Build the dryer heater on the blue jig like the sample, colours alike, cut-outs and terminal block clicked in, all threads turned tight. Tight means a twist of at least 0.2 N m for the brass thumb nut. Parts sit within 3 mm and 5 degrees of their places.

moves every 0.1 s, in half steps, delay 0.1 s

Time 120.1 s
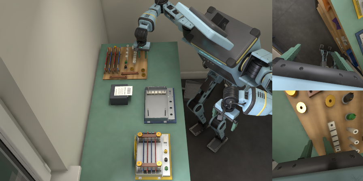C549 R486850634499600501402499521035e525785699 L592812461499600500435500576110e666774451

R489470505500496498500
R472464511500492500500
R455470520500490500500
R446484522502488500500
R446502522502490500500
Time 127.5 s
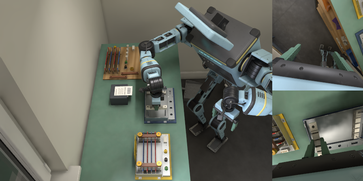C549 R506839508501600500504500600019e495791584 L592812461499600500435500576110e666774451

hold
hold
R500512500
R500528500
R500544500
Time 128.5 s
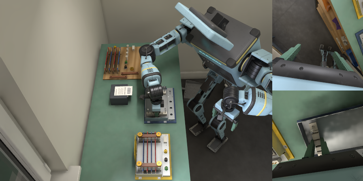C549 R505855508502600500504500600019e496798584 L591812461499600500435500576110e666774451

R500512500
hold
hold
R500504500500500500512
hold
hold
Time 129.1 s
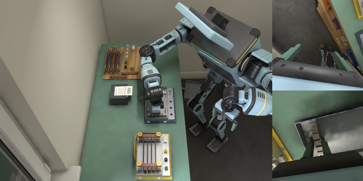C549 R505858508502600500504500600031e496800584 L592812461499600500435500576110e666774451

hold
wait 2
R500482500
R500462500
R500440502
R498428509500498500503
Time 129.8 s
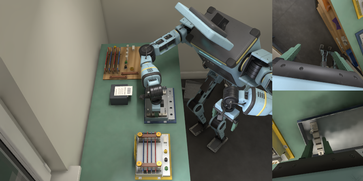C549 R506852508502600500504500600031e496798584 L592812461499600500435500576110e666774451

R491430531500496502500
R486446557500492500500e470470551
R478464584500482500500
R474480600502474500500
R473490606502470500500
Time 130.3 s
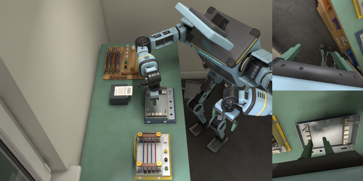C549 R502838522501600500494500600034e490791595 L592812461499600500435499576110e666774451

R473496606502466500500
R473498606502466500500e479498604
R473498606502466500500e486496609
R473498606502466500500e494498607
R473500606502466500500e502498611
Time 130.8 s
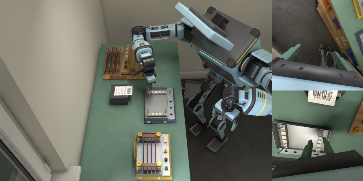C549 R495836551500600500464500593034e483791623 L591812461499600500435499576110e666774451

R473500606502466500500
R473496604500466500500
R473498604502466500500
R473498606502468500500
R475498603502468500500
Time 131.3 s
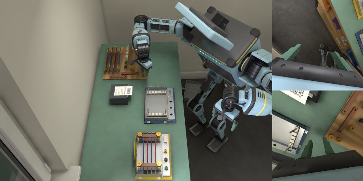C549 R489836580500600501436500577034e487790653 L592812461499600500435499576110e666774451

R475498603502466500500
R473498606500466500500
R473496606500466500500
R473498604502466500500
R473498604502466500500
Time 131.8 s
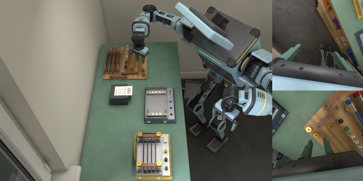C549 R482835609500600500416500554034e502789679 L592812461499600500435499576110e666774451

R473498604500466500500
R473498604500466500500e567494559
R473498604502466500500e565502552
R473498604502466500500
R473500604500466500500
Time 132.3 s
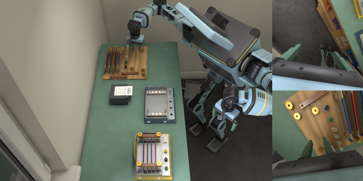C549 R475834637500600500403500525034e520787696 L592812461499600500435499576110e666774451

R473502604500468500500
R476512599500476500500
R477526588502484500500
R483540562502490500500e521502509
R490546534e512506505
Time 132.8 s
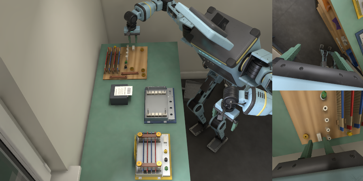C549 R469838663500600500400500503034e533785704 L592812461499600500435500576110e666774451

R497538513e505506503
R499524502
R500514498
R500508500
hold
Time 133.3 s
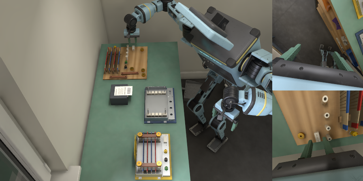C549 R469846666500600501400500502034e534786704 L591812461499600500435500576110e666774451

hold
hold
R500510500
R502522500499502502500
R502532500
R500534500
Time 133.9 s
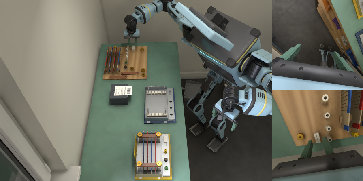C549 R468847666500600501400500502034e535786704 L592812461499600500435500576110e666774451

R500530498
R500522498
R500512500
hold
hold
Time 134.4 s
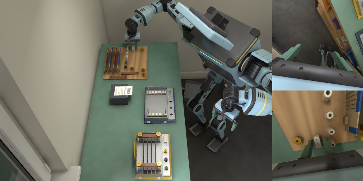C549 R469855666499600500400499503034e534785704 L592812461499600500435500576110e666774451

hold
R500500500500500500466
hold
hold
hold
hold
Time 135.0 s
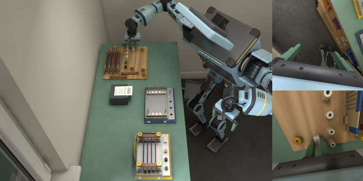C549 R469855666499600500400499503017e534785704 L592812461499600500435500576110e666774451

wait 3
R500482500
R500462500
R500442498e505502503
R500430492e500504500
R502432467e483500492
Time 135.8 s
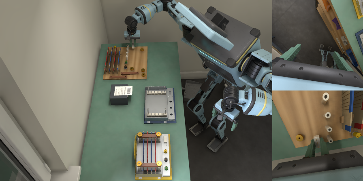C549 R469847666499600500400499503017e535785704 L592812461499600500435500576110e666774451

R505446437e465502482
R506462412
R509476399
R514484393
R518490392500502500500
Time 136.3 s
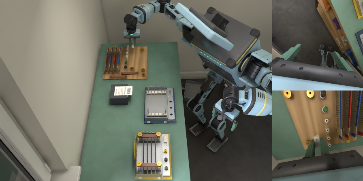C549 R469834648499600500400499503017e526786700 L592812461499600500435500576110e666774451

R523492395
R527492396
R533492397500500498500
R536492398
R540492399e440504435
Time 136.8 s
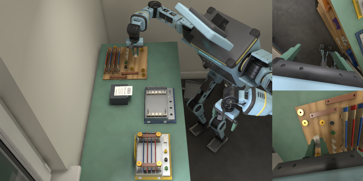C549 R476832619500600501400500504017e509788687 L592812461499600500435500576110e666774451

R545492402e443496430
R552492404e448496427
R555492408e452500417
R560490410
R562492412
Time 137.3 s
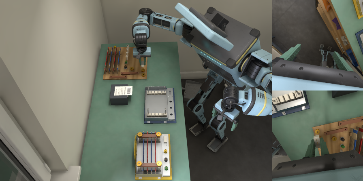C549 R488830592500600501400500504017e493788667 L592812461499600500435500576110e666774451

R567494417
R572492418e471492404
R575492421
R578492426
R581498430498502499500
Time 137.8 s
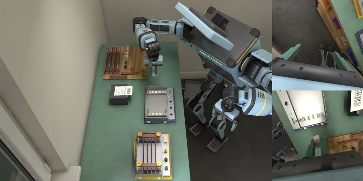C549 R506828569500600501400500504017e484787641 L592812461499600500435500576110e666774451

R582504432
R578518441e505498408
R566532452e509508421
R542552471e507524453
R518568489
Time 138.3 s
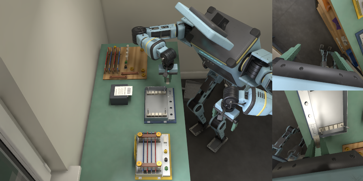C549 R525830553501600500400501505017e484787615 L592812461499600500435500576110e666774451

R503568497
R500562500
R500544500
R500526500
R500512500
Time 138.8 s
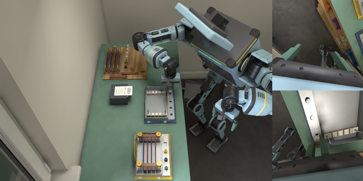C549 R529847550501600500400501505017e485796613 L591812461499600500435500576110e666774451

R500506500
hold
hold
R500500500
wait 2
R500506500
R500512500
